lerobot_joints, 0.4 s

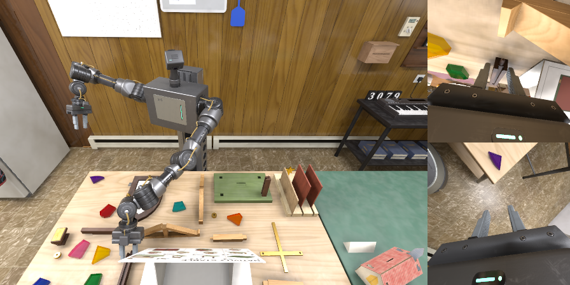R joints 143 68 -112 131 -83 14 -115, 438 -399 251, 40 8 -91, 92 -5 40, 39. L joints 71 2 -39 28 -28 -62 74, 835 205 20, 53 22 -82, -38 93 0, 37. Torso joints 621. Base. Camera 1025 637 882, -73 -29 -62, -38 93 1
{"right_j1.pos": 143.2, "right_j2.pos": 68.4, "right_j3.pos": -112.1, "right_j4.pos": 131.4, "right_j5.pos": -83.0, "right_j6.pos": 13.8, "right_j7.pos": -114.8, "right_grip.pos": 36, "left_j1.pos": 70.8, "left_j2.pos": 1.6, "left_j3.pos": -38.9, "left_j4.pos": 27.6, "left_j5.pos": -28.3, "left_j6.pos": -61.8, "left_j7.pos": 73.5, "left_grip.pos": 33, "t1.pos": 620.7, "forward.pos": 0.0, "left.pos": 0.0, "turn_left.pos": 0.0}

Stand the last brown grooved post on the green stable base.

{"right_j1.pos": 143.2, "right_j2.pos": 68.4, "right_j3.pos": -112.1, "right_j4.pos": 131.4, "right_j5.pos": -83.0, "right_j6.pos": 13.8, "right_j7.pos": -114.8, "right_grip.pos": 36, "left_j1.pos": 71.0, "left_j2.pos": 1.7, "left_j3.pos": -38.6, "left_j4.pos": 28.1, "left_j5.pos": -28.8, "left_j6.pos": -62.4, "left_j7.pos": 73.7, "left_grip.pos": 0, "t1.pos": 620.8, "forward.pos": 0.0, "left.pos": 0.0, "turn_left.pos": 0.0}
